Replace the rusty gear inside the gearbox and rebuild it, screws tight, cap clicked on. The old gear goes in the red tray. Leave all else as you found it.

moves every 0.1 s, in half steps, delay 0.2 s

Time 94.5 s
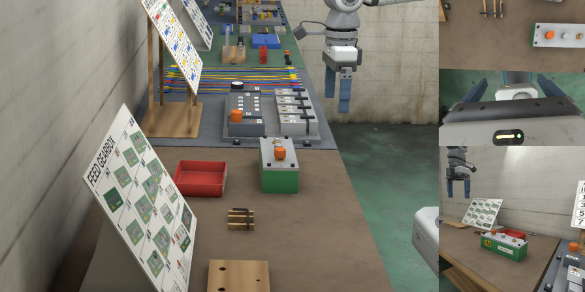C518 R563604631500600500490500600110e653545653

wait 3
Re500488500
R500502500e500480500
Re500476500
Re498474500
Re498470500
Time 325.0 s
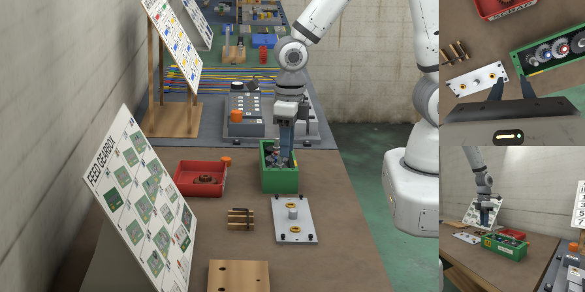C518 R540641645500600500525500597036e598511650

R501542412498484500500
R501542414500484500500
R503538426500484500500
R503534440498484500500
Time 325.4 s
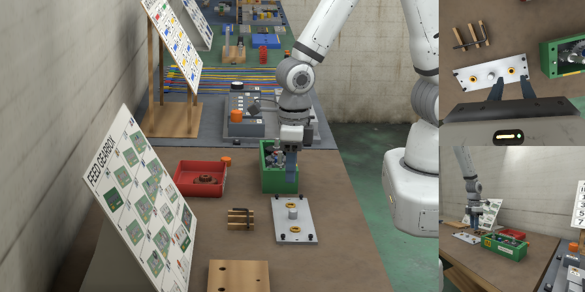C518 R540649626500600500513500599036e590515641

R500526462498488500500
R500520482498492500500
R500510494
hold
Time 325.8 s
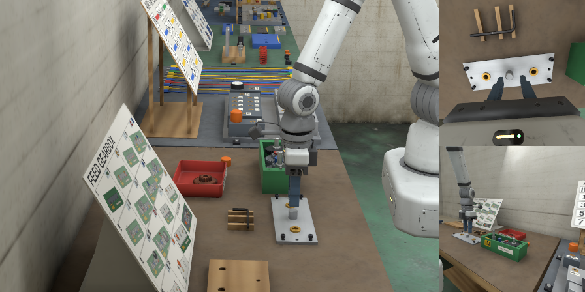C518 R541656615500600501503499600036e585518635

hold
hold
hold
R500502500
R500506500
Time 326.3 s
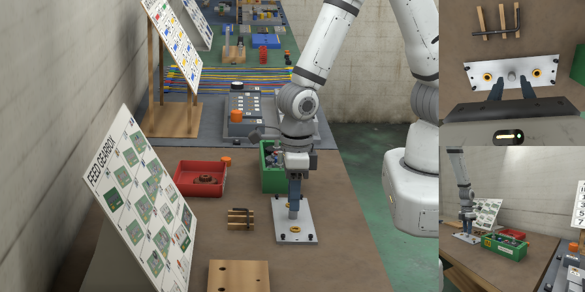C518 R541657615500600500502500600036e584519634

R500514500
R500520500
R500522500
R500522500
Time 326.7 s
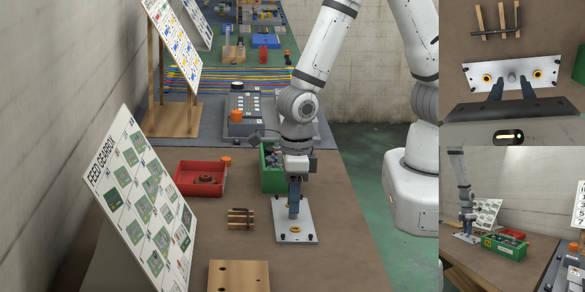C518 R541660615500600500502500600036e582520633

R500516500
R500510500
hold
hold
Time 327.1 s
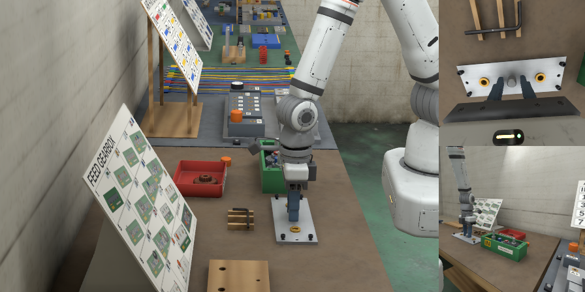C518 R540663615500600500502500600036e579522632

R500500500500500500464
hold
hold
hold
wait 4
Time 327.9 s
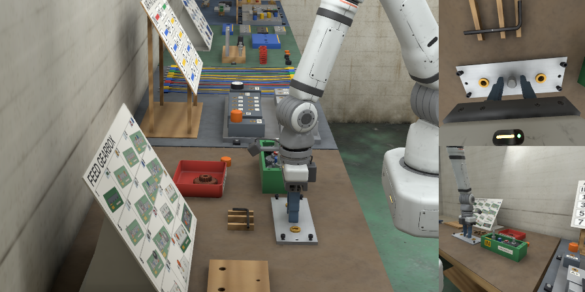C518 R540663614500600500502500600027e579522632

hold
hold
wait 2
R500486500
R500468500
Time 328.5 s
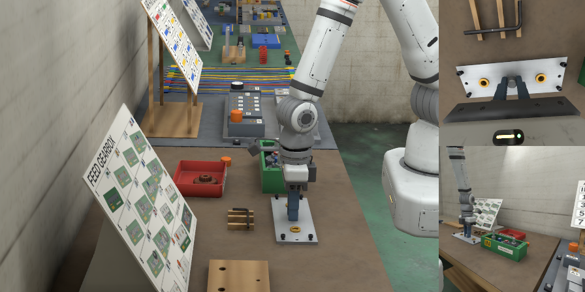C518 R540663614500600500502500600019e579522632

R500444500
R502422500
R500412506
R500412514
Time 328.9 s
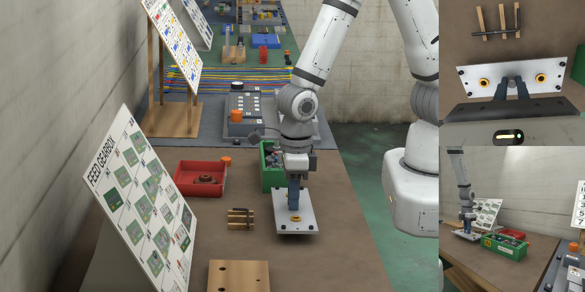C518 R541653615501600500502500600019e587517636

R498422538
R497436564
R497454588
R495468602
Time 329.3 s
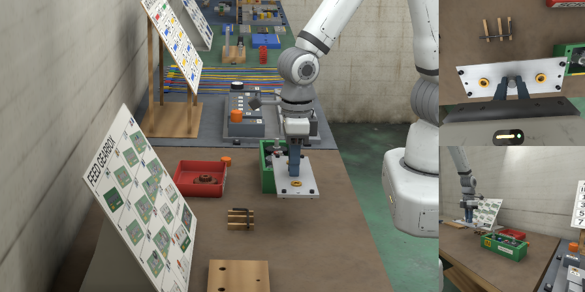C518 R540636623500600500502500600019e601511644

R495480610
R495488614
R497498614
R497502612
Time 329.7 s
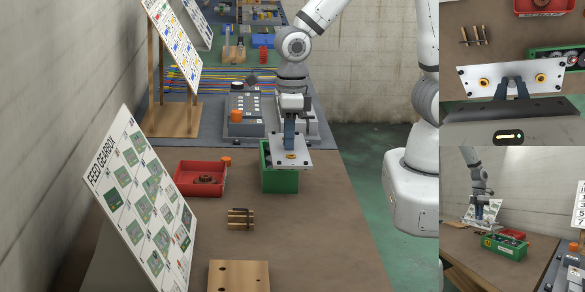C518 R539632646500600499502501600019e606509652

R495506612
R495510610
R497514596
R497516576
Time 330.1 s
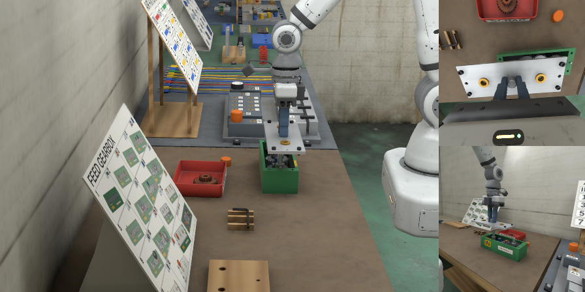C518 R538633669500600499502501600019e603510658

R498518548
R498520524
R498518510
R500514502
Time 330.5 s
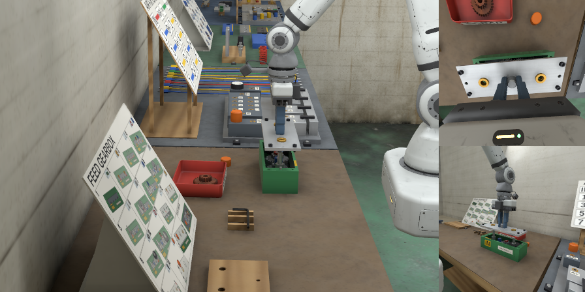C518 R538637681500600500502500600019e599511663

hold
hold
hold
hold
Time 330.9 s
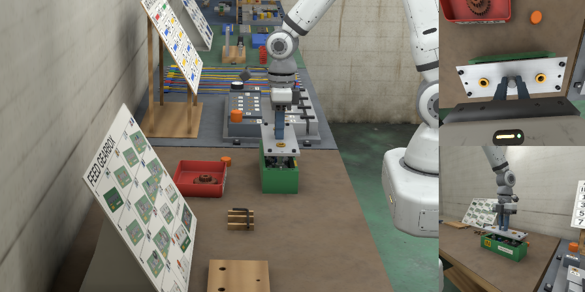C518 R538640681501600500502500600019e597512663

hold
R500500502
R500502502
R500502500
R500502498
R500502500
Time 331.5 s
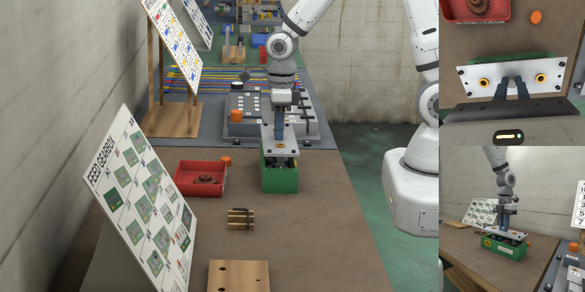C518 R538640681500600500502500600019e596512664

R500500500
R500500498
R502500498
R504500500
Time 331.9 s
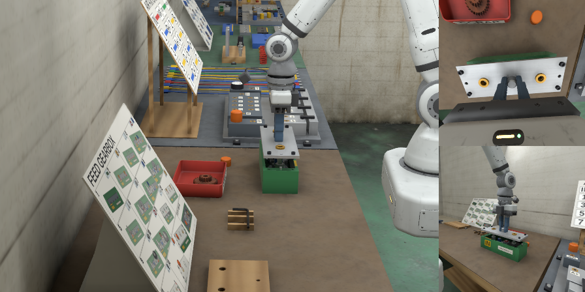C518 R538641681500600500502500600019e595512664

R502500502
R500500502
R498500502
R498500502
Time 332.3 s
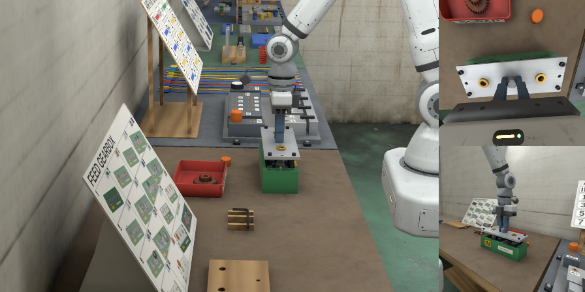C518 R538642681500600500502500600019e595512664

R498500498
R500500496
R502500498
R504500500
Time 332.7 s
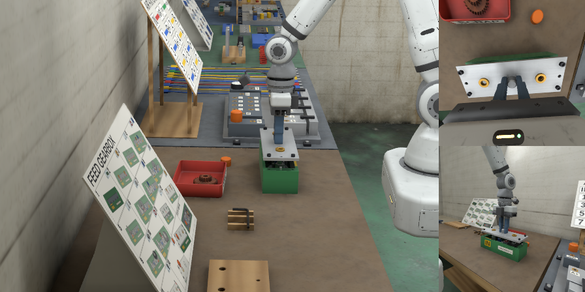C518 R537643681500600500502500600019e594513664

R504500502
R502500502
R500500502
R498500500
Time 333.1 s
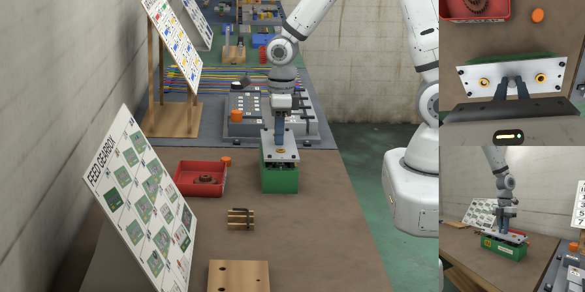C518 R538644681500600500502500600019e594513664

R498500498
R500500498
R502500498
R504500498
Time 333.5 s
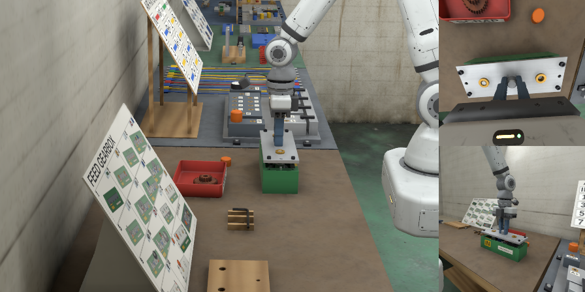C518 R538644681501600500502500600019e593513664

R504500500
R500500502
R500500500
R500500500
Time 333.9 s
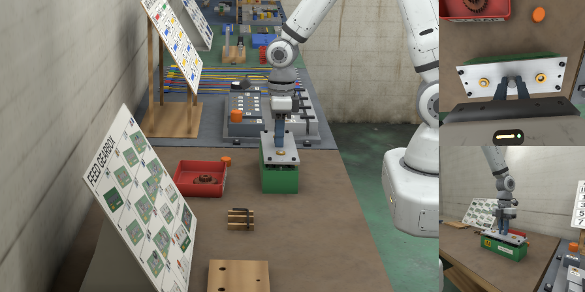C518 R538645681500600500502500600019e593513665

R500498500
hold
hold
R500500500
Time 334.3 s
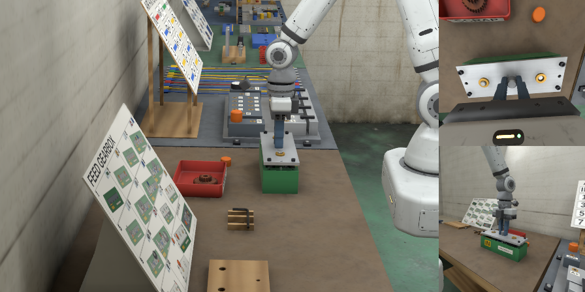C518 R538645681501600500502500600019e592514665

R500502500
R500504500
R502504500
R502504500
R500504500
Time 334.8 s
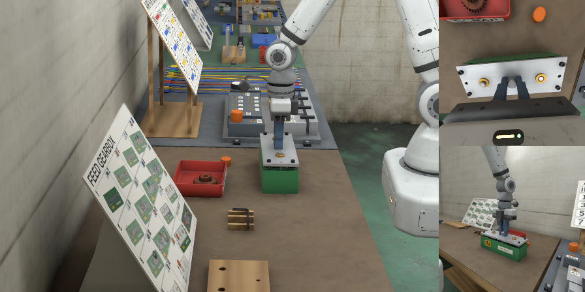C518 R538647681500600500502500600019e591514665

R500504500
R502502500
R502502500
R502504500
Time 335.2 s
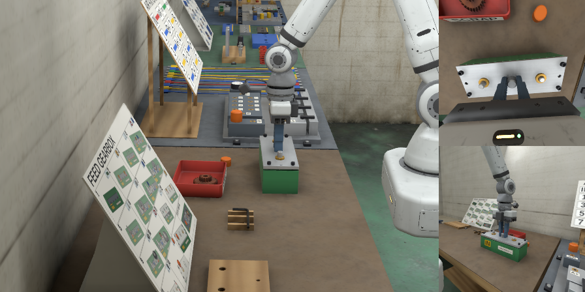C518 R538648681500600500502500600019e590515665

hold
hold
hold
R502504498500500500511
hold
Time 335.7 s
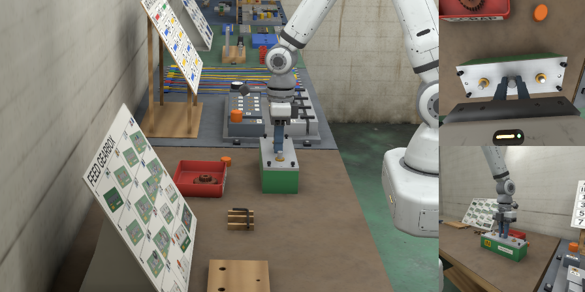C518 R538649681500600500502500600019e589515666

hold
hold
hold
hold
R498492502
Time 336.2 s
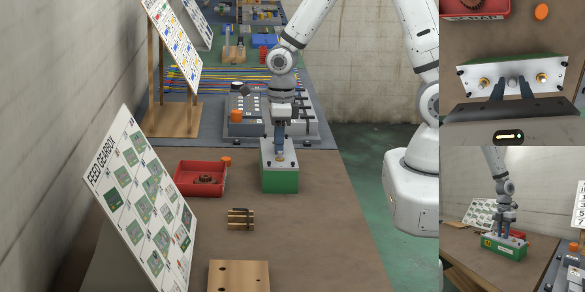C518 R538649681500600500502500600030e589515666

R500480502
R500470500
R500466498500498500492
R500470498500492500500
R500478496500484500500
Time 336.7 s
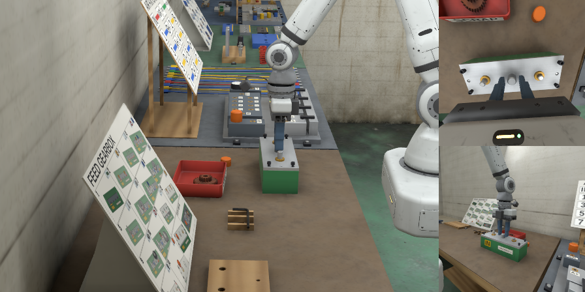C518 R538644681500600500502500600030e594513664

R502484492500462500500
R504488484500440500500
R506492478500426500500
R506494474500418500500
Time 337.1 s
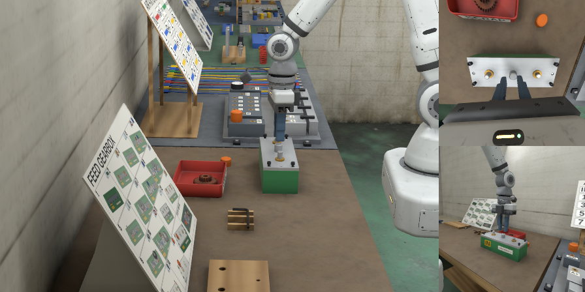C518 R538640680500600500480500598022e598511663

R506496472500414500500
R506498472500414500500
R506498472500416500500
R508498472500416500500
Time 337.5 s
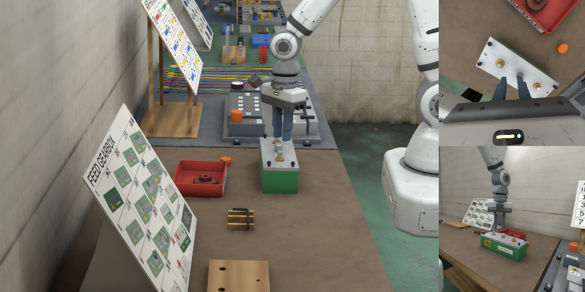C518 R539639674500600500427500568022e600511660

R508500472500414500500
R508500472500414500500
R506502472500414500500
R506502470500414500500
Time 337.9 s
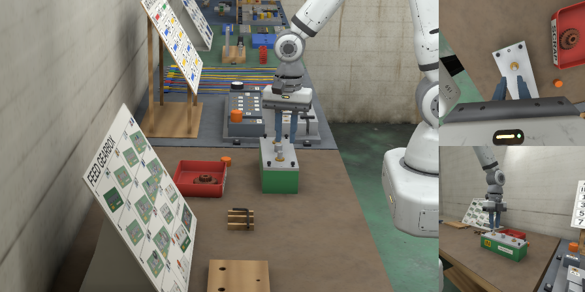C518 R541639668500600500401500510022e602510658

R508502470500416500500
R508504472498416500500
R506506474498414500500
R504506474500416500500
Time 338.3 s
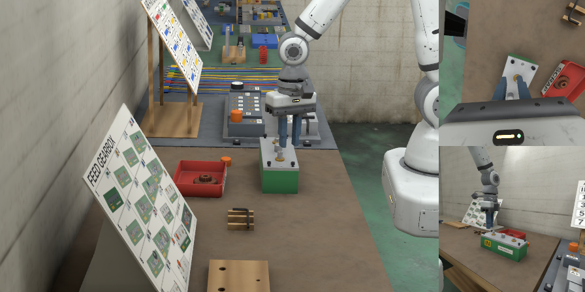C518 R543639662500600501414500448022e603510656

R506508476500422500500
R506510480500430500500
R504512488500452500500
R500514494500476500500
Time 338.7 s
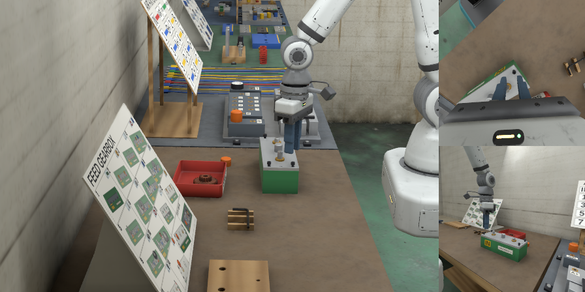C518 R544641656500600500460500408022e602510655

R500514498500490500500
R500510500
R500504500
hold
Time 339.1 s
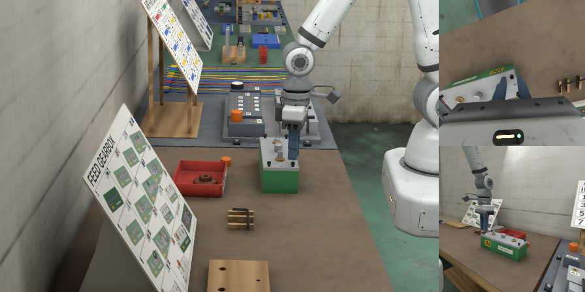C518 R544644655500600500477500403022e599511654

hold
R500500500
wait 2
R500502500
R498506500
R498512500
R498516502
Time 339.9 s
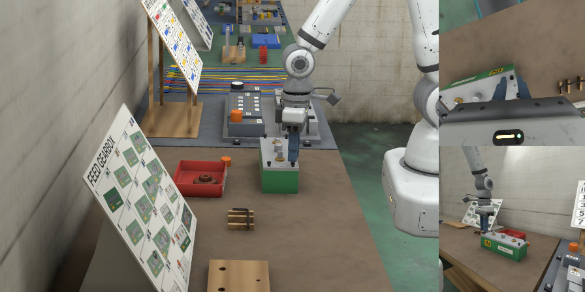C518 R544645655500600500477500403022e599511654

R498514502
R498508500
hold
hold
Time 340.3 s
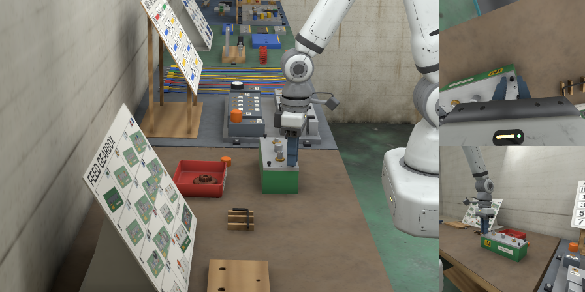C518 R544647655500600500477500403022e595512654

R502500500500500500478
hold
R500500500
hold
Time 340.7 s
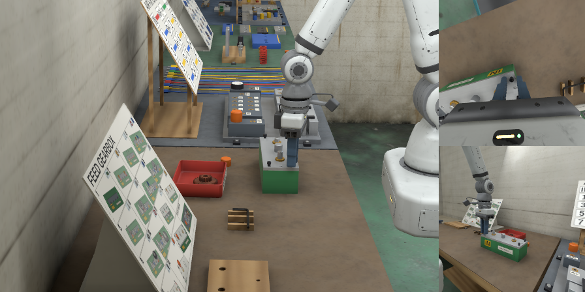C518 R544648655500600500477500403012e595512654

hold
hold
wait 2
R500502500498550500500
R500504500498600500500
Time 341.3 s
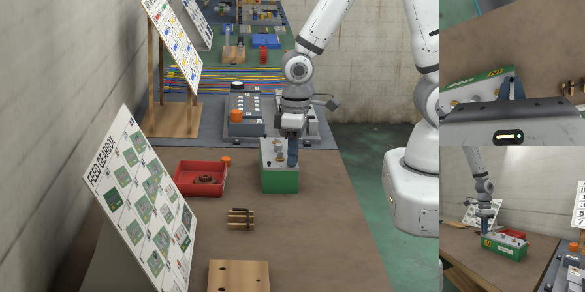C518 R544648655500600500477500403009e595512654

R498504500500618500500
R498504498500620500500
R498504498500620500500
R498504498500620500500
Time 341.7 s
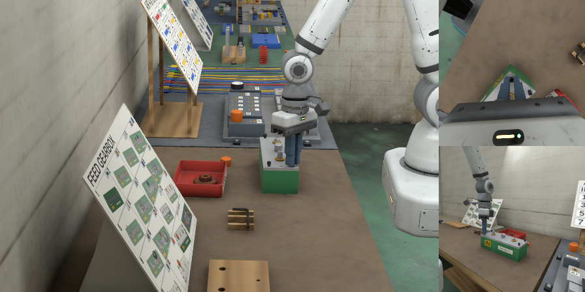C518 R544648655500600500414500450009e595512655

R498504498500620500500
R496504498500620500500
R496504498500620502500
R496504498500618502500
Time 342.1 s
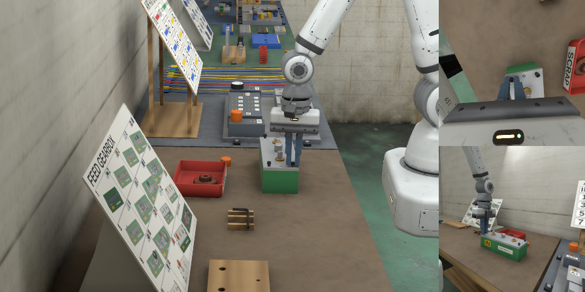C518 R544648655501600500407500536009e595512654

R496504498498618502500
R494504498498620502500
R494504498500620500500
R494504500500620500500
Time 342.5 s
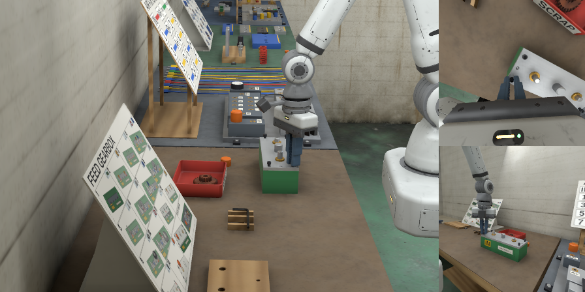C518 R544648655500600500470500595009e595512654

R494504500500620502500
R494504500500620502500
R494504502500620502500
R494504502500620502500
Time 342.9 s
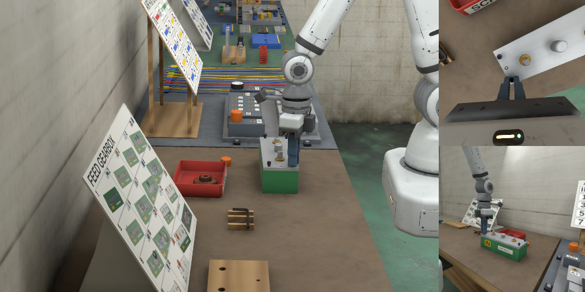C518 R544648655501600500555499583009e595512654

R496504502500620502500
R496504502500620502500
R496504502502620500500
R496504502502620500500
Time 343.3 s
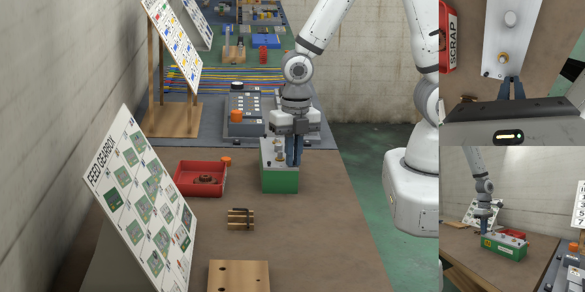C518 R544648655500600500600500509009e595512654

R496504502500620502500
R498504502500620502500
R498504502500620500500
R498504502500610500500
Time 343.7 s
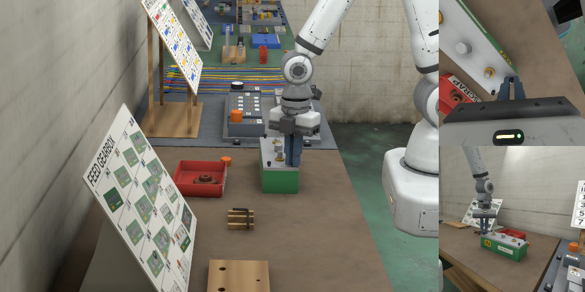C518 R544648655500600500569500427009e595512654

R498504502502570500500
hold
hold
hold
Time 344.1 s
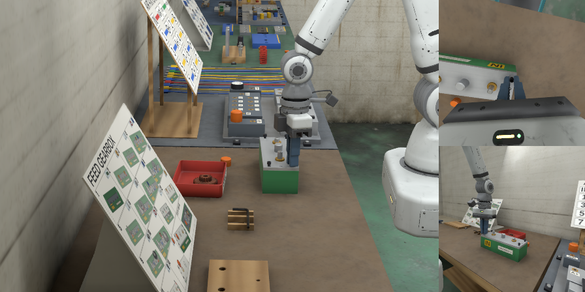C518 R544648655501600500523500403008e595512654

R498502500500452500510
R498502500500402500507
R498502500500382502500
R498502502500380502500
